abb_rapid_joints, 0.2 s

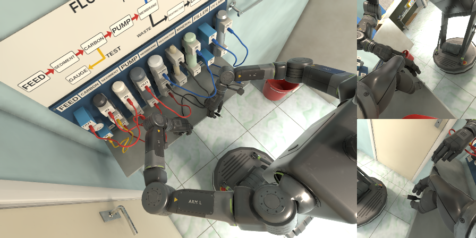R joints 49 21 -66 78 -94 69 134, 400 3 10, -21 0 -98, -4 100 1, 22, tips 15 28 124, 24 65 125, 6 66 125, -9 39 61, -21 39 55. L joints 62 46 -78 80 -70 77 89, 422 210 49, -1 0 -100, 44 90 -1, 21, tips 15 -29 124, 24 -65 125, 7 -65 125, -10 -40 66, -22 -39 60. Torso joints 379. Base. Camera 151 337 972, 35 -16 -92, -64 -76 -11
T_ROB_R: MoveAbsJ [48.9,20.7,-65.9,78.2,-93.8,68.7,134.2], vmax, fine, tool0;
T_ROB_R: g_MoveTo 21.9;
T_ROB_R: Set_thumb [14.8,28.5,123.8];
T_ROB_R: Set_index [23.5,65.0,125.2];
T_ROB_R: Set_middle [6.4,65.8,125.2];
T_ROB_R: Set_ring [-9.3,39.5,60.7];
T_ROB_R: Set_little [-21.3,39.1,55.2];
T_ROB_L: MoveAbsJ [62.0,46.1,-77.7,80.1,-69.5,76.6,88.9], vmax, fine, tool0;
T_ROB_L: g_MoveTo 20.7;
T_ROB_L: Set_thumb [14.9,-28.9,124.3];
T_ROB_L: Set_index [23.8,-64.7,125.4];
T_ROB_L: Set_middle [6.6,-64.6,124.8];
T_ROB_L: Set_ring [-10.0,-40.5,66.3];
T_ROB_L: Set_little [-21.6,-38.8,60.0];
Set_torso [378.6];
Set_base [0.0,0.0,0.0];

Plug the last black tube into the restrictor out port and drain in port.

T_ROB_R: MoveAbsJ [51.5,14.5,-65.2,62.9,-85.4,77.4,130.8], vmax, fine, tool0;
T_ROB_R: g_MoveTo 23.3;
T_ROB_R: Set_thumb [14.9,27.8,123.8];
T_ROB_R: Set_index [23.5,65.8,125.2];
T_ROB_R: Set_middle [6.4,66.5,125.2];
T_ROB_R: Set_ring [-9.3,39.6,62.7];
T_ROB_R: Set_little [-20.5,38.8,57.6];
T_ROB_L: MoveAbsJ [63.2,41.9,-77.7,73.5,-69.9,78.2,86.8], vmax, fine, tool0;
T_ROB_L: g_MoveTo 21.0;
T_ROB_L: Set_thumb [14.9,-28.6,124.3];
T_ROB_L: Set_index [23.8,-63.9,125.3];
T_ROB_L: Set_middle [6.5,-64.3,125.7];
T_ROB_L: Set_ring [-10.0,-40.6,66.3];
T_ROB_L: Set_little [-21.4,-38.7,60.1];
